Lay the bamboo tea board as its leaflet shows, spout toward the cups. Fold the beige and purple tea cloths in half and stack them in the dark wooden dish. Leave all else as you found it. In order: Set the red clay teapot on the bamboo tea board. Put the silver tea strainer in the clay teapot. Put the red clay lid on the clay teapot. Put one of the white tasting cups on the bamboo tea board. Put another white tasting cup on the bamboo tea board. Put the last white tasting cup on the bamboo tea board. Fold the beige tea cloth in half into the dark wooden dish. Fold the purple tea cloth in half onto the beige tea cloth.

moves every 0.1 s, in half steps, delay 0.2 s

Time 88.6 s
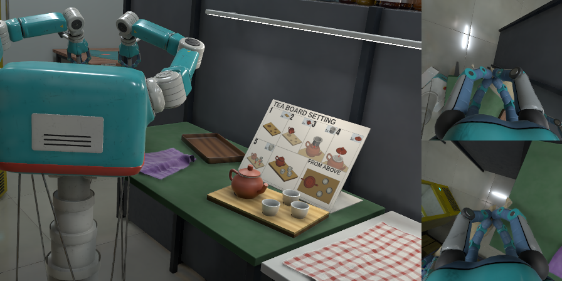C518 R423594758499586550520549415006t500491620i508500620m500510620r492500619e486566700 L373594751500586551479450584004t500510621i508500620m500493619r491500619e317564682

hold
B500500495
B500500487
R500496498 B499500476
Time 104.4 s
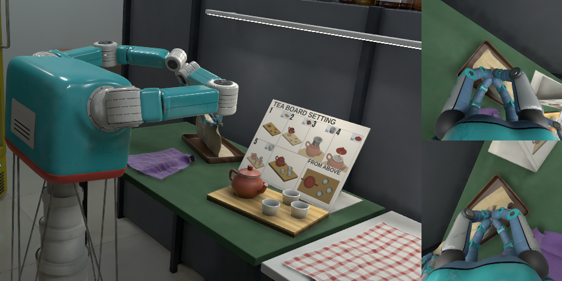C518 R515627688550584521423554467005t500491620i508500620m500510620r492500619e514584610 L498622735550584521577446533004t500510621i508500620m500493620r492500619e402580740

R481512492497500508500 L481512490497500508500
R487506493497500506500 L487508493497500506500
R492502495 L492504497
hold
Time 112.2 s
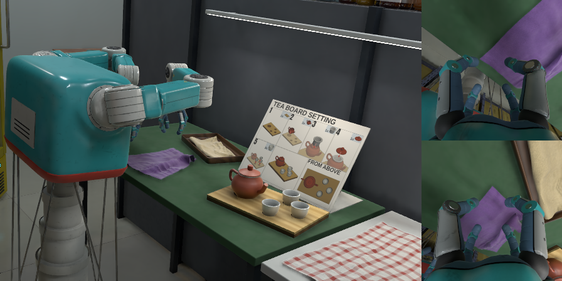C518 R475640697500600500562500422061t500463623i537500623m500538623r462500623e496586628 L435640667500600500578500563061t500537623i537500623m500463623r463500623e411585734

R500554496t500499500i501500500m500501500r499500500 L500554496500496498500t500501500i501500500m500499500r499500500
R498542498t500497501i504500501 L498542498t500503501i504500501m500496501r496500501
R498528498 L498530500
R500518498 L500518500
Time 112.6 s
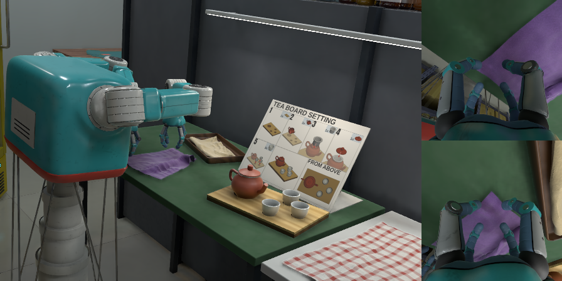C518 R475654696501600498566498425052t500467623i532500622m500532622r468500622e495593628 L436654666501600500575499566052t500533623i532500623m500468622r468500623e411594734

R500508498 L500508498
hold
hold
Lr498500501
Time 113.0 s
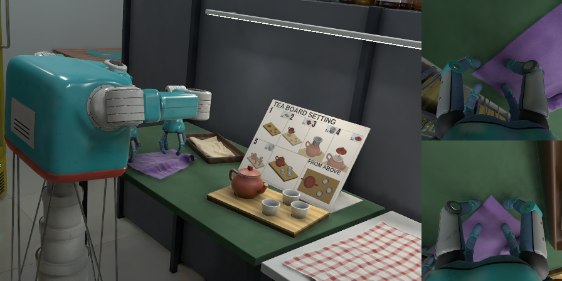C518 R476659696501600498566498425056t500465623i534500623m500534623r465500623e495596628 L436659666502600500575499566056t500535623i534500623m500465623r466500623e411598733

Rt500505499i496500500m500496500r503500500 Lt500496500i496500500m500504500r503500501
R498502500t500513499i488500500m500488500r511500500 Lt500488500i489500500m500512500r511500500
Rt500512500 Lt500488500i489500500r511500500
R498504498t500511500i488500500m500488500r511500500 Lt500487500i488500500m500512500r509500500
Rt500511500i487500499m500488499r511500500 L496504502t500487500i488500500m500512500r499500500
R496506498t500505500i486500499m500489500r511500500 Lt500495500i495500500m500505500r504500499
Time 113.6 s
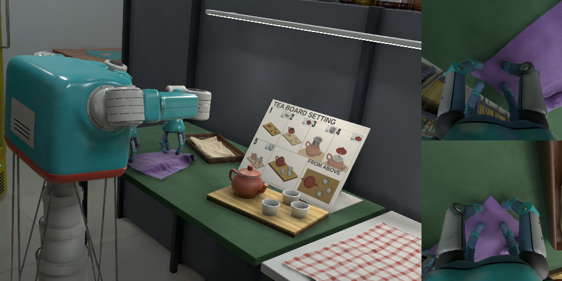C518 R476659696501600499566498425038t500475623i530500624m500527623r473500623e495596628 L436658666502600500575499566040t500526623i526500623m500474623r469500624e411598733

Rt500505500i485500499m500495500r505500500 Lt500492497i490500496m500510496r516500496
Rt500503500i491500499m500496500r505500500 Lt500486493i482500491m500518491r526500491
Ri490500498 Lt500483491i479500488m500521488r526500489
Ri489500498 L496502500m500515491
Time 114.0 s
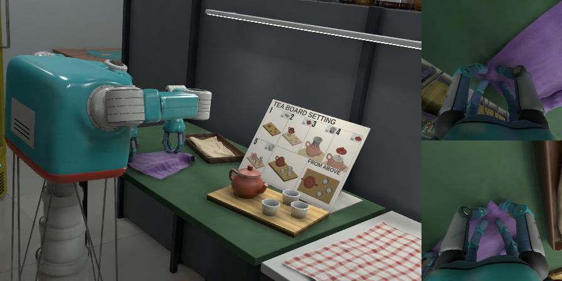C518 R476659696502600499566499424018t500484623i525500625m500516623r483500623e495595628 L437658666503600500575498566021t500518623i517500623m500483623r474500623e411598733

R492510495 Lt500492496i486500492m500513492r511500495
Rr501500500 L498500498
Rt500504498i488500495m500495497r505500497
R493512493t500509496i481500492m500487494r512500494 Lt500491495m500514492r512500494
Rt500510495i478500490m500485492r515500492
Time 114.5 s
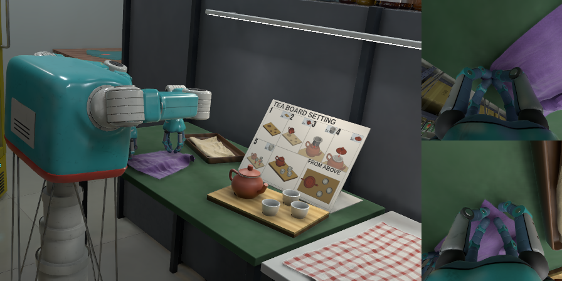C518 R476658696502600500565498424013t500487623i524500626m500513623r487500623e495595628 L436659666502600500575499566004t500508620i509500619m500491619r490500618e411598733

Rt500506497i486500494m500490495r510500495 L498502498i486500492
Rt500503499i495500498m500495497r506500497 Li485500492
Rt500501500i499500500m500497499r504500499
Rt500500501i501500501m500499500r502500500
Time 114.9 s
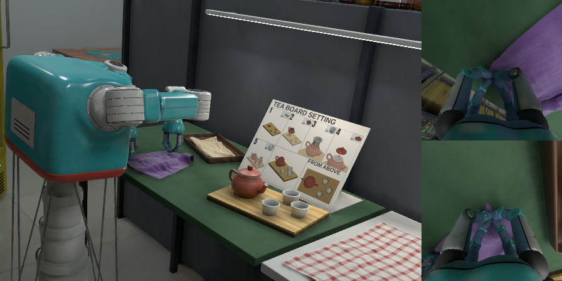C518 R475660696501600499566499425000t500493620i509500619m500506620r493500620e495596628 L436659666502600500575499566004t500508620i509500619m500491620r490500619e411598733

Rr503500499 Lm500515491
Rt500506498i492500496m500491495r510500495 Li485500491
Rt500511493i484500490m500483489r517500488
Rt500511493r517500488 Lt500490495
Rr517500489
Lr513500493
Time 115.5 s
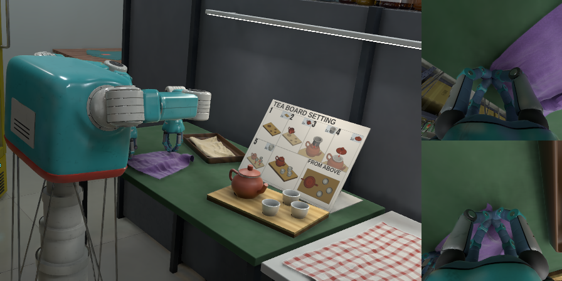C518 R475660696500600499566499425000t500495620i507500619m500505620r494500620e495596628 L436659666502600500575499566004t500508620i509500620m500491620r490500619e411598733

R500500498 L498500500t500490494m500516490
R500486498 L498486500i484500491
R500472498 L498472498
R500460498 L500462498
R498462498t500510494 L498464500
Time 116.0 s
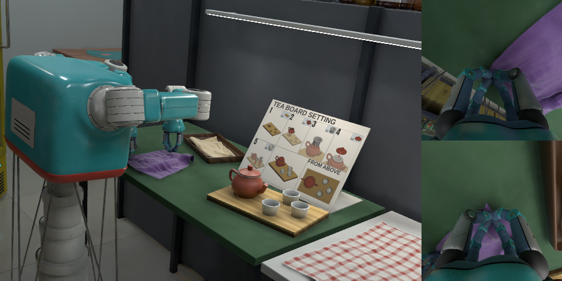C518 R476658696501600498566498425000t500494620i507500619m500505620r493500620e495596628 L436657666501600500575499566003t500508620i508500620m500492620r490500619e411597733

R498474500t500497503i504500504m500503503r498500503 L500476500t500489494e502476504
Rt500499503i503500504m500501503r500500503 L498490500e502488500
Rt500501502i501500503m500499502r502500501 Li484500490r514500492
Rt500504501i497500501m500496501r505500500 Lm500516490
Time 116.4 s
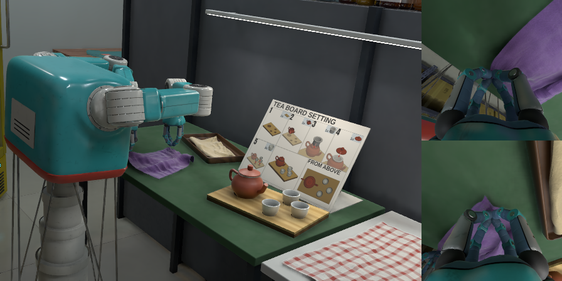C518 R475652696501600498566498425001t500492622i509500621m500507622r492500623e496592627 L436652666502600500575499566003t500508621i508500620m500492620r490500619e411593734

Rt500502500i499500500m500499500r502500499
R498488500t500489499i508500500m500511499r490500499 L498506498
R498474500500502500500t500482499i517500500m500519499r482500499 L498516498
R496456500502506500500t500477499i524500499m500526499r475500499 L498516500
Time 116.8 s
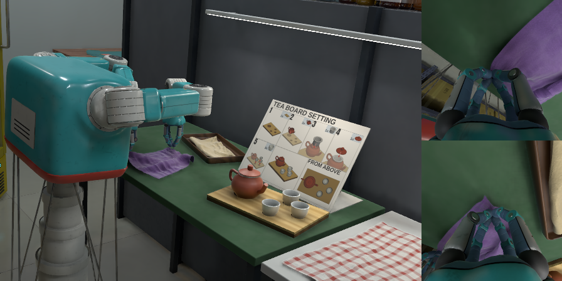C518 R475652696501600498566498425002t500493624i510500624m500508624r491500624e496592628 L436652666502600500575499566003t500508621i508500620m500492620r490500619e411592734

R496442498502508500500t500476500i527500500m500528500r473500500
R496444498502506500500t500481500
R496456500502504500500
R496474500
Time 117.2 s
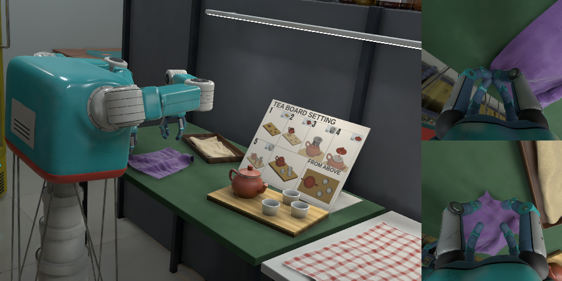C518 R475642696501600499562499422056t500465624i535500623m500535623r465500624e497588627 L436655666501600500575499566003t500508621i508500620m500492620r490500619e411594734

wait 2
Rr499500500
hold
R498502498t500505500i495500500m500495500r505500500
R496518496
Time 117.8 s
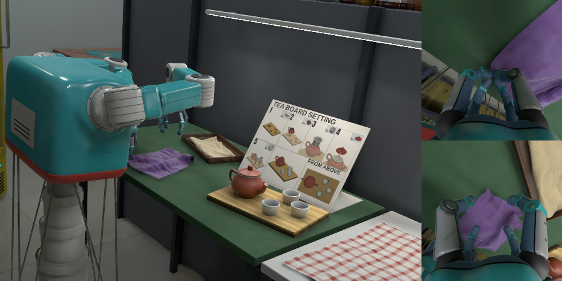C518 R475638696500600500562500421071t500457624i542500623m500542623r458500623e497584627 L436655666501600500575499566003t500508621i508500620m500492620r490500619e411594734

R493536493500498502500t500505500i495500500m500495500r505500500
R487556491498496502500i498500500m500498500r502500500
R485568490498496500500t500506499i492500499m500492499r508500499
R489566493t500502500i499500500m500499500r501500500
